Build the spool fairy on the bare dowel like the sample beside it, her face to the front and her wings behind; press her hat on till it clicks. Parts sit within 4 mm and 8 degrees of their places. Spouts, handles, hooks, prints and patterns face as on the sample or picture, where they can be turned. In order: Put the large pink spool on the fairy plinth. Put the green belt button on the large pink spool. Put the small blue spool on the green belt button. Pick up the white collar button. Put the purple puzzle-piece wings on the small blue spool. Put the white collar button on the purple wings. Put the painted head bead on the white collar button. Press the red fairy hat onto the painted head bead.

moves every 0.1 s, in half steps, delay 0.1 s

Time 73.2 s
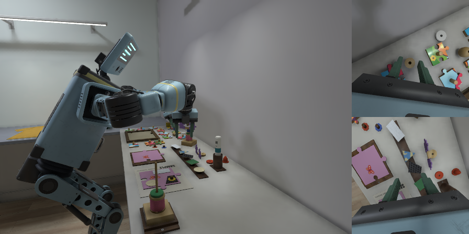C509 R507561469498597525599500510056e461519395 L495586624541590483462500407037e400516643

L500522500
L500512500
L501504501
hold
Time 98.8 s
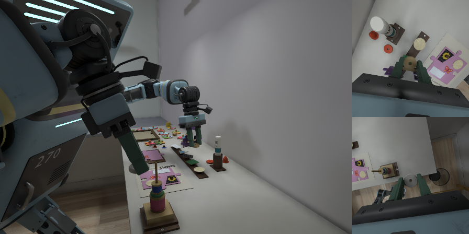C509 R484535331536593510530499405035e425518267 L518565446510599486418500443033e467505515

L480482446499536501500
L481484448500536500500
L480484449500536500500
L480484449500536500500e515486467
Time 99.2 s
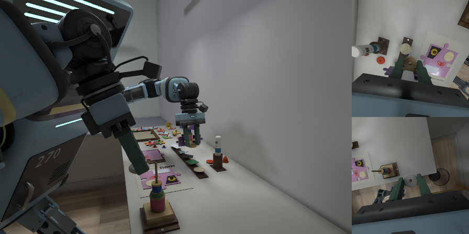C509 R484535331536593510530498405035e425518267 L514561434505599484405500469033e471504508

L480484446500536500500
L480484446500536500500
L480484449500536500500
L481482451500536500500
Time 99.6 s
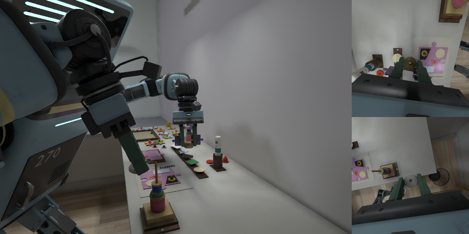C509 R484535331536593510530499405035e425518267 L509558423500599483400500496033e474502500

L480484449500536500500
L478484448500536500500
L478482445500536500500
L477480441500536500500
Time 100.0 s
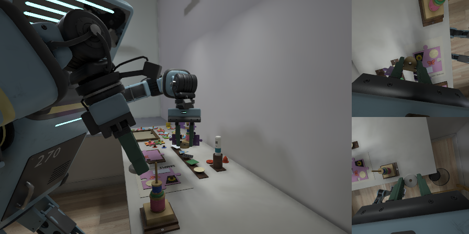C509 R484535331536593510530498405035e425518267 L505554411496599484403500524033e478501490

L475482439500536500500e511490443
L477482441500536500500e508488443
L478484442500536500500
L480486444500536500500
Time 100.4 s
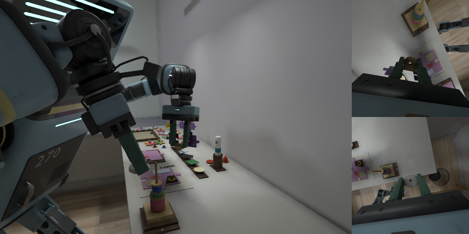C509 R484535331536593510530498405035e425518267 L500550398491599486414500550033e480499478

L478488445500536500500
L478488448500536500500
L480490449500536500500
L481492451500536500500
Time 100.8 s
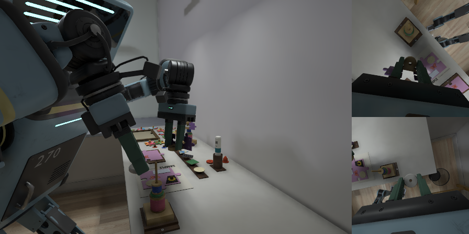C509 R484535331536593510530498405035e425518267 L496547386488599489431499572033e481499465

L481494454500536500500
L483494455500536500500
L483496458500536500500
L485498461500534500500
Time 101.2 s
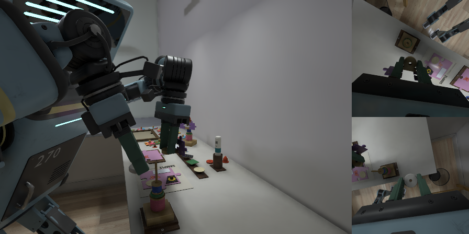C509 R484535331536593510530498405035e425518267 L492546376485599493454499589033e480500453

L488498469499528499500
L491498477500520500500
L494500489
L497502497500502500500
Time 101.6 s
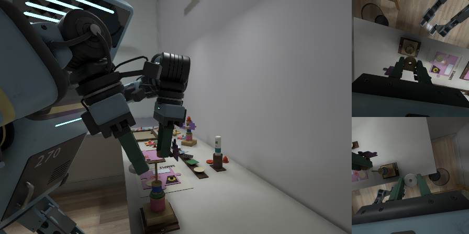C509 R484535331536593510530499405035e425518267 L490546370484599496468499595033e479501446

hold
hold
hold
hold
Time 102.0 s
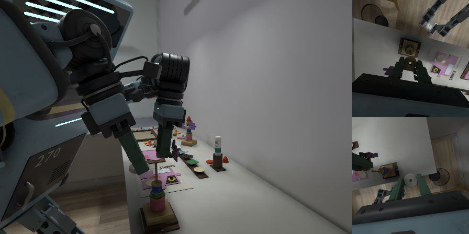C509 R484535331536593510530499405035e425518267 L490546370484599496468499595033e479501446

hold
L489502494
L479506490
L479510490500502500500
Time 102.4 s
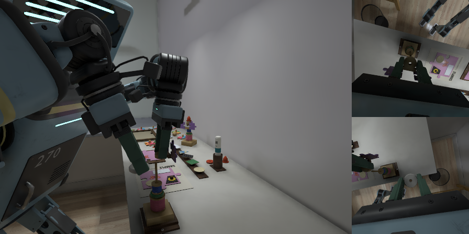C509 R484535331536593510530499405035e425518267 L488546369484599496468499595033e479501446

L484514493
L491520497
L497524500e501504504
L500536500
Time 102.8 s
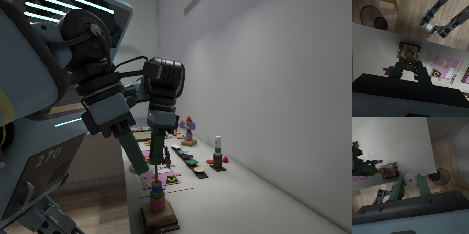C509 R484535331536593510530499405035e425518267 L486551369484599496469499595033e479502446

L500548500
L500550500
L500542500
L500530500
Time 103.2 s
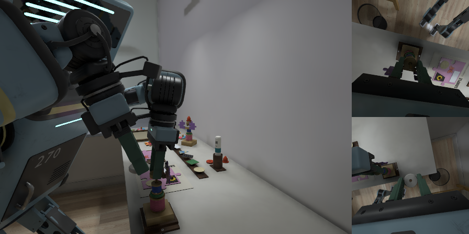C509 R484535331536593510530499405035e425518267 L486561369484599496469499595033e480507446

L500520500
hold
L500502500
hold
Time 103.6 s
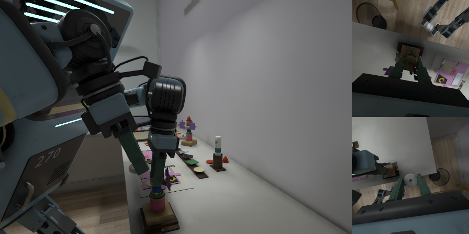C509 R484535331536593510530499405035e425518267 L486563369484599496469499595033e481509446

hold
L500500500500500500513
hold
hold
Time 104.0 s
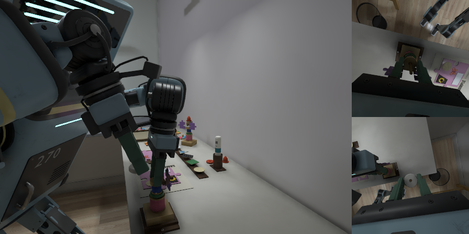C509 R484535331536593510530499405035e425518267 L486563369484599496469499595046e481509446

hold
L500494500
L501480501
L501456504
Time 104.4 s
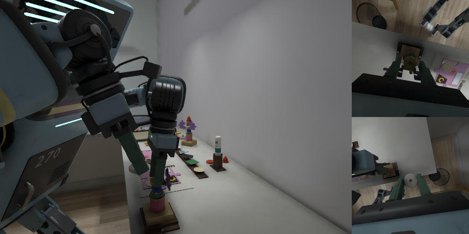C509 R484535331536593510530499405035e425518267 L486561369484599496469499595046e480508446

L499432510
L495420526500498500500
L493418544500496500500
R500494503 L494434555500488500500e498458557
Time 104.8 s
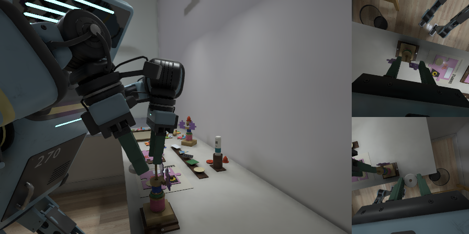C509 R484535331536593510530499405035e425518267 L485545374484599495468500595046e480500452

R501482504 L494456561500476500500
R504476518 L491474567500466500500
R508476544 L490488574500464500500
R511490569 L490498585500464500500
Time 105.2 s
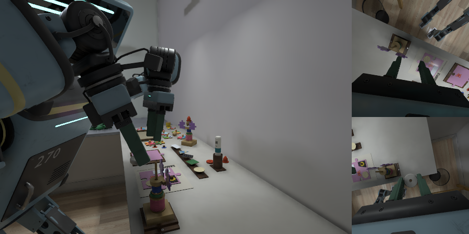C509 R485531336536593510530499405035e430516271 L482538389487599492447500585046e479494469

R512512585 L490508593501464501500e488494603
R515530590 L490516599501464501500
R515540590 L487520599500464500500
R514542586e556504552 L488522601500464500500
